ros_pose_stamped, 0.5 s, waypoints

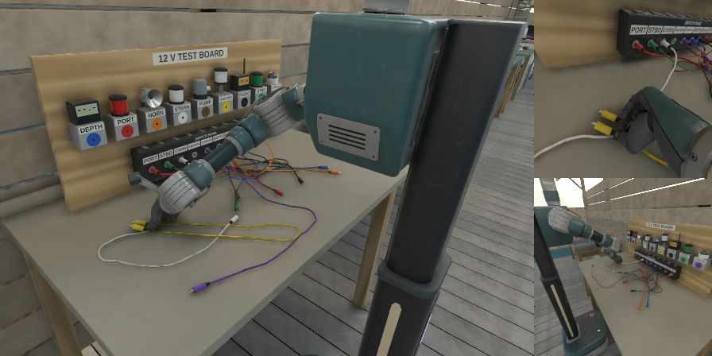R 535 148 -4, 33 31 -89, 68 -73 -1, 0, tips 19 34 107, 20 50 108, 6 45 66, -10 42 59, -22 41 53. Base. Camera -169 574 557, 53 -71 -46, -78 -62 5
pose: {position: {x: 0.5350, y: 0.1481, z: -0.0036}, orientation: {x: -0.906, y: -0.355, z: -0.214, w: 0.089}}
gripper: {position: 0.0000}
thumb: {thumb_x: 0.0194, thumb_y: 0.0338, thumb_z: 0.1067}
index: {index_x: 0.0196, index_y: 0.0496, index_z: 0.1082}
middle: {middle_x: 0.0064, middle_y: 0.0446, middle_z: 0.0657}
ring: {ring_x: -0.0097, ring_y: 0.0420, ring_z: 0.0585}
little: {little_x: -0.0216, little_y: 0.0413, little_z: 0.0529}
base: {forward: 0.0000, left: 0.0000, turn_left: 0.000}

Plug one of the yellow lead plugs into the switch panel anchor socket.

pose: {position: {x: 0.5353, y: 0.1477, z: -0.0054}, orientation: {x: -0.906, y: -0.354, z: -0.214, w: 0.087}}
gripper: {position: 0.0005}
thumb: {thumb_x: 0.0184, thumb_y: 0.0438, thumb_z: 0.1007}
index: {index_x: 0.0216, index_y: 0.0376, index_z: 0.0992}
middle: {middle_x: 0.0064, middle_y: 0.0446, middle_z: 0.0637}
ring: {ring_x: -0.0107, ring_y: 0.0430, ring_z: 0.0565}
little: {little_x: -0.0215, little_y: 0.0414, little_z: 0.0519}
base: {forward: 0.0001, left: 0.0001, turn_left: 0.000}
